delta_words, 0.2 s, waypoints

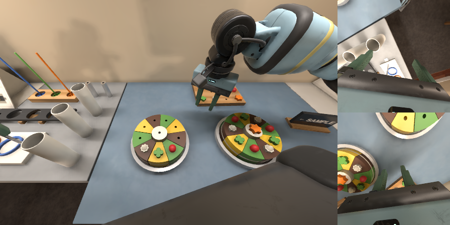R 125 281 275, -1 100 0, -86 -1 51, 38. L -363 187 68, 1 100 -1, -62 0 -78, 110. Base. Head -16 50. Camera 381, 0 77 64, 100 0 0

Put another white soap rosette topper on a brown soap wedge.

R right 70 down 20 away 90 tipaway 1 ccw 27 tipright 1 L right 0 B500499500
